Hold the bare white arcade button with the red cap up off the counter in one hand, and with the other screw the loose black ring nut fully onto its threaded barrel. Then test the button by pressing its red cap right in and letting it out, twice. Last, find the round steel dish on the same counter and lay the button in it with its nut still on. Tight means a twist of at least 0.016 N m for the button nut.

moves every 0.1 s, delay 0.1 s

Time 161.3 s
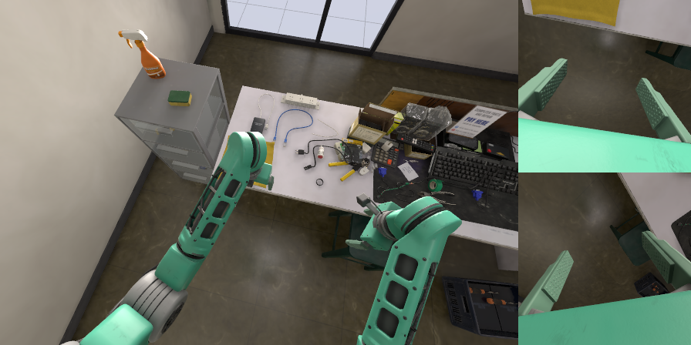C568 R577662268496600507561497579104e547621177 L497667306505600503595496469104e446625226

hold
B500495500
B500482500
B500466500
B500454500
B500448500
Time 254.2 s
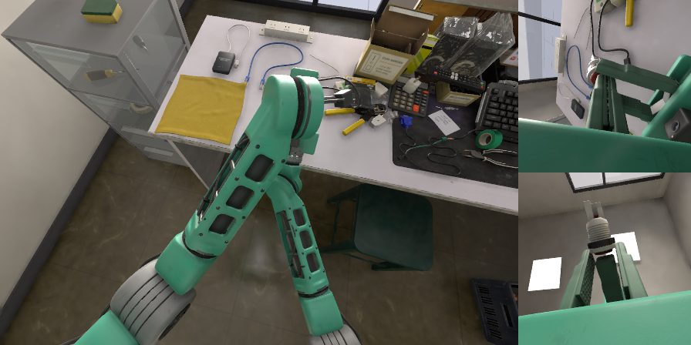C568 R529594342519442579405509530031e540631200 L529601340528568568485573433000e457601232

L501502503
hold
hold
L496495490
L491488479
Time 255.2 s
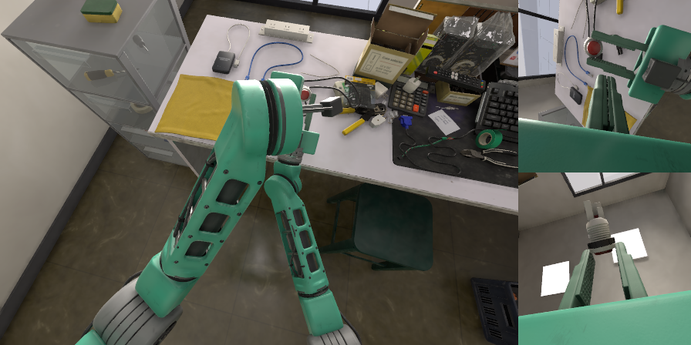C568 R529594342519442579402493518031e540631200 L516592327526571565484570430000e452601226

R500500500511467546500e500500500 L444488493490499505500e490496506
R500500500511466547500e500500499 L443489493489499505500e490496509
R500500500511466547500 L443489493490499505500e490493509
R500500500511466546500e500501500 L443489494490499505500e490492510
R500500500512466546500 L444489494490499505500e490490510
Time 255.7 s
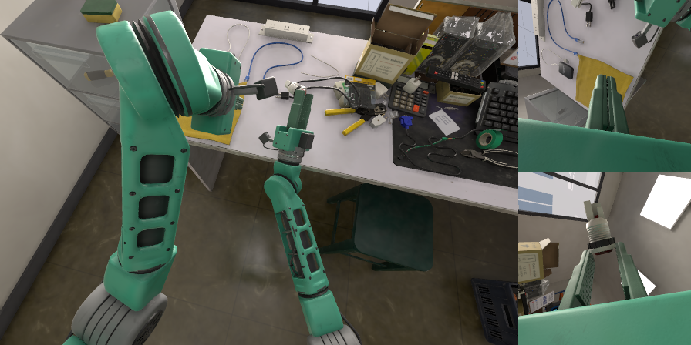C568 R529594342519442579445427460031e540631200 L488586323519583553480556420000e445599227

R500499500512466546500e500500501 L452489495491499504500e491489509
R500500500511467546500 L463493495493499503500e492489505
R501499500511466547500e500498500 L479495497e495493503
R501500500511466547500
R501500500511466547500 L499501500499500501500
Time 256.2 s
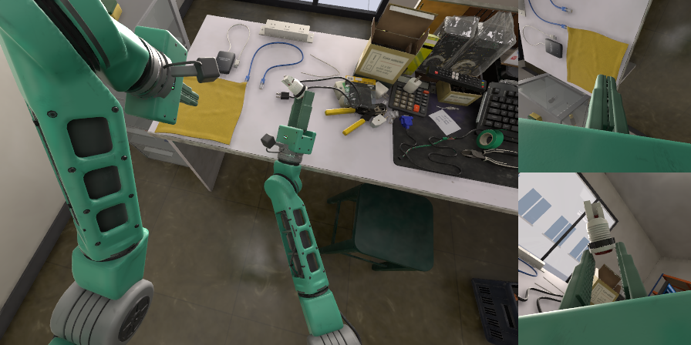C568 R529594342519442579541432440031e540631200 L470583321515589544478546414000e441595231

R501500500510468544500
R502501500504480532500
R504502500497494518500
R506503500491502512500
R508504501488504511500
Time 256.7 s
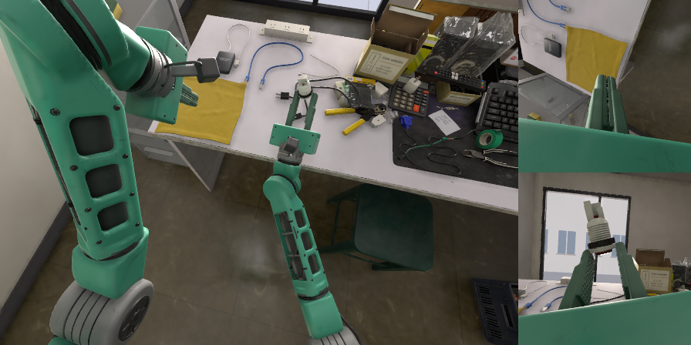C568 R530594342524448582587474458031e540631199 L470583321514589543478545414000e441595231

R508504501487505512500
R508504500486505512500
R508504500486505513500
R508506500486504513500
R508505499486504513500
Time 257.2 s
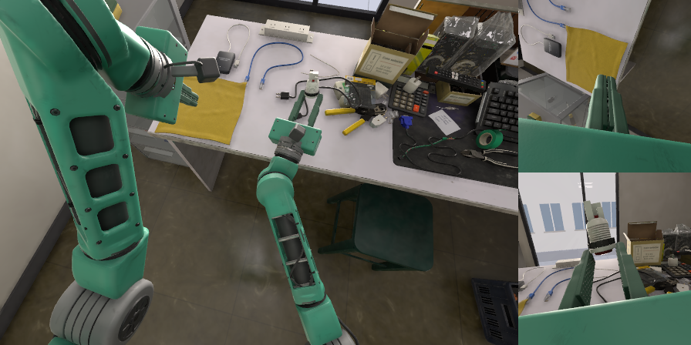C568 R535596342539474588588483456031e539631197 L470583321514589543478545414000e441595231

R507506499486504513500
R507506499486505512500
R507505498487505512500
R507505498487505513500
R507506498486504513500
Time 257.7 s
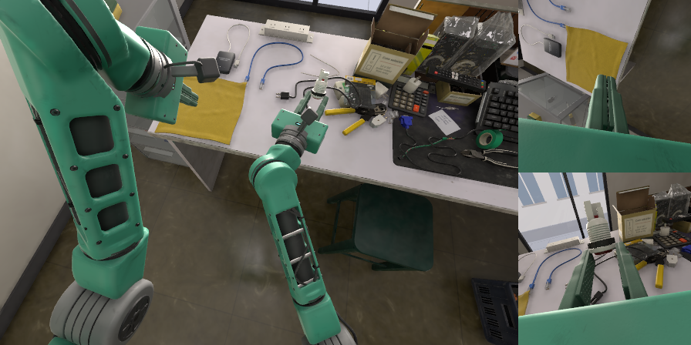C568 R538599341548505587587491452031e537629201 L470583321514589543478545414000e441595231

R507505497486504512500
R509504496486504512500
R512505495486505512500
R517504493486504512500
R529504488487503511500
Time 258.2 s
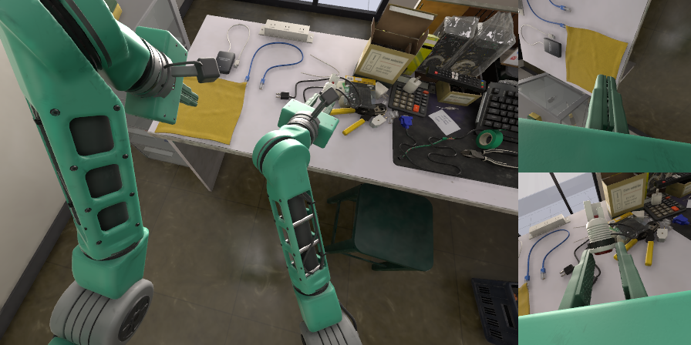C568 R544602338550539578585498447031e536623210 L470583321514589543478545414000e441595231

R540504484488502509500
R548504482489501508500
R550503482490501507500
R551502482491500506500
R550502481490500506500
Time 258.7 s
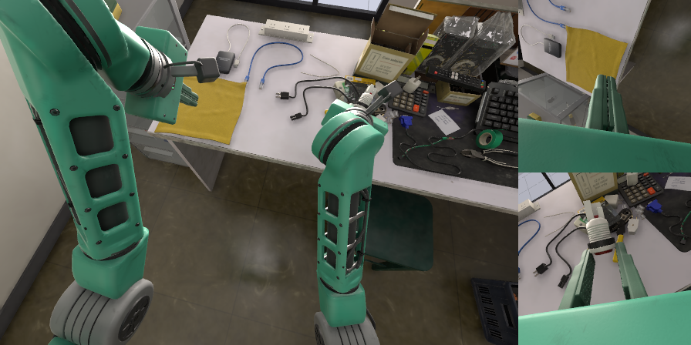C568 R565603331545558568584500445031e542622211 L470583321514589543478545414000e441595231

R550502481490500506500
R551502481490501506500
R551502481491501506500
R550501481491500506500
R550501481491500506500
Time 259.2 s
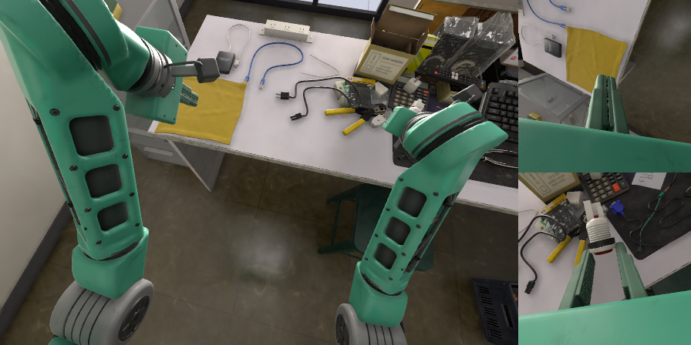C568 R593605320537574557584500446031e555619213 L470583321514589543478545414000e441595231

R551502481490501506500
R550502481490501505500
R550501480490500506500
R550501480491500506500
R550501480491500506500
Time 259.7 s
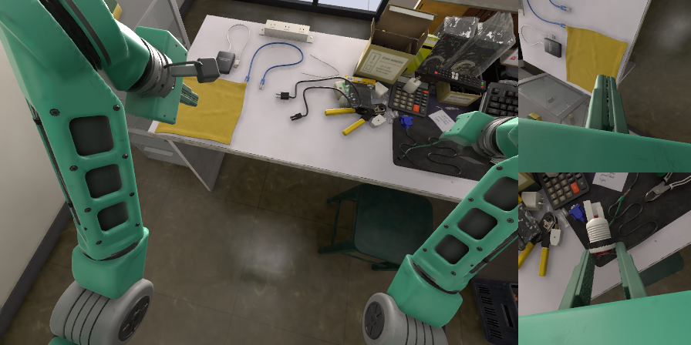C568 R616605311529585544584500445031e565613217 L470583321514589543478545414000e441595231

R543501483492500505500
R533500487494500503500
R518500493496501502500
R506500497
R500500500500500500500
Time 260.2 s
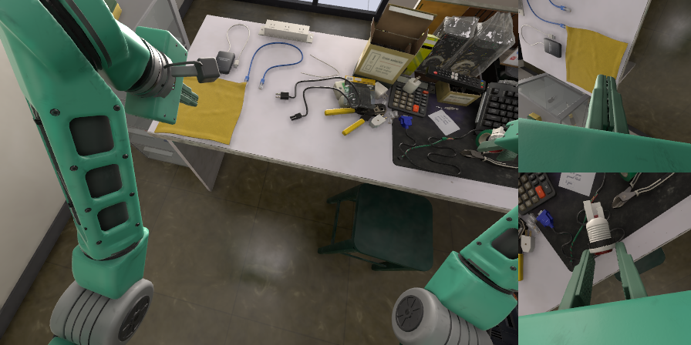C568 R632606304523591535583500445031e576605219 L470583321514589543478545414000e441595231

hold
hold
B500499500
B500496500
B500491500
B500487500
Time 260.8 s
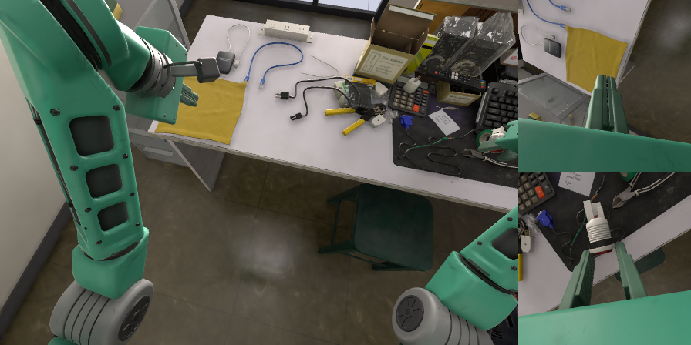C568 R632606304523591535584500445031e576605219 L470583321514589543478545414000e441595231

B500482500
B500477500
B500473500
B500469500
B500465500
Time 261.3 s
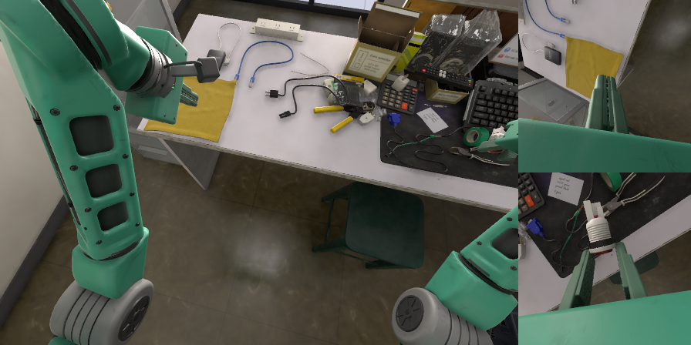C568 R632606304523591535584500445031e576605219 L470583321514589543478545414000e441595231

B500461500
B499456500
B499452500
L501500499 B500449500
B500446500
